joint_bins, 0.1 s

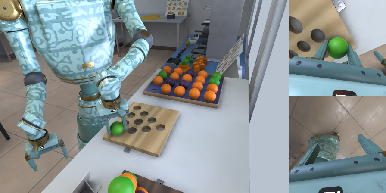R joints 5 -1 8 85 32 -105 25, 361 -283 767, 0 0 -100, 0 -100 0, 110. L joints 60 2 -83 62 87 -96 78, 463 -6 889, 0 0 -100, -20 -98 0, 53. Torso joints 450. Base. Camera 1024 -159 1385, -75 39 -53, 49 87 -6

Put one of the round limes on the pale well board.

128 128 128 128 128 128 128 255 128 128 128 128 128 128 128 117 128 128 128 128
